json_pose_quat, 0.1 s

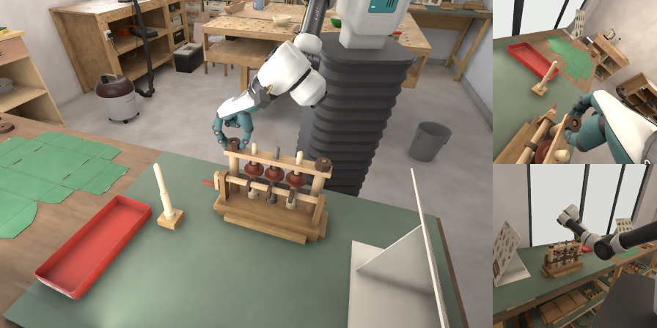R 510 -463 232, 0 0 -100, -29 -96 0, 29, tips 16 25 124, 24 68 125, 6 71 125, -10 40 66, -21 39 60. Base. Camera 1037 -431 607, -76 0 -65, -1 100 1
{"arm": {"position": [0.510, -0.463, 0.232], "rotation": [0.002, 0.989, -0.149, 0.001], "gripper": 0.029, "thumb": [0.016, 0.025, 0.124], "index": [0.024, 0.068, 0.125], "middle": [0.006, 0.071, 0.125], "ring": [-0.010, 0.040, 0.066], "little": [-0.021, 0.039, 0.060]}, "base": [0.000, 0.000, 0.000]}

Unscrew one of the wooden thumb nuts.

{"arm": {"rotation": [0.001, 0.997, 0.077, 0.001], "gripper": 0.011, "thumb": [0.017, 0.048, 0.117], "index": [0.022, 0.057, 0.122], "middle": [0.005, 0.057, 0.121], "ring": [-0.010, 0.040, 0.064], "little": [-0.021, 0.039, 0.057]}}
